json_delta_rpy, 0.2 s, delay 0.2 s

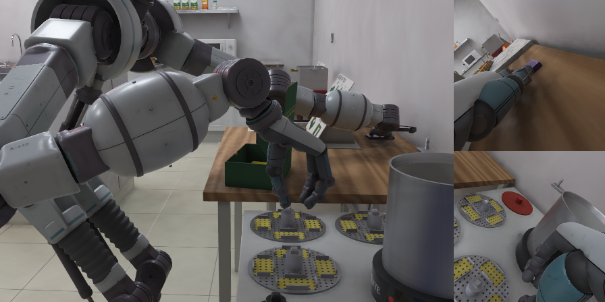R 558 -363 194, 1 0 -100, 91 41 1, 21, tips 21 37 153, 30 78 154, 6 79 154. L 870 720 12, -10 28 -95, 0 -96 -29, 35, tips 72 -128 92, 38 -178 119, 6 -190 125. Base. Camera 569 -1183 492, -17 95 -25, 99 17 -1

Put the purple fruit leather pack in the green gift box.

{"left": {"position": {"x": -9.6, "y": -25.1, "z": 1.9}, "rotation": {"roll": -2.3, "pitch": 1.3, "yaw": -6.3}, "grip": 0.27}}
